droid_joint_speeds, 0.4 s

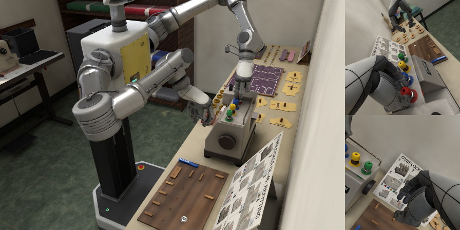R joints 73 70 -53 132 -114 89 -104, 496 -183 291, 0 0 -100, 100 1 0, 24, tips 15 31 134, 26 71 136, 6 71 135, -11 43 71. L joints 109 62 -121 104 -31 28 122, 567 97 269, 0 0 -100, -22 98 0, 16, tips 16 -32 134, 26 -64 135, 7 -64 135, -11 -44 71. Torso joints 711. Base. Camera 805 -996 894, -38 74 -55, 90 44 -4

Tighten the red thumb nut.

[0.00, 0.00, 0.00, 0.00, 0.00, 0.00, 0.00, 0.77, 0.000, 0.000, 0.000, 0.000, 0.000, 0.000, 0.000, 0.000, 0.000, 0.000, 0.000, 0.000, 0.00, 0.00, 0.00, 0.00, 0.00, 0.00, 0.00, 1.00, -0.001, 0.001, 0.001, 0.000, 0.001, 0.000, -0.001, 0.005, -0.002, 0.000, 0.000, -0.005, 0.000, 0.000, 0.000, 0.000]
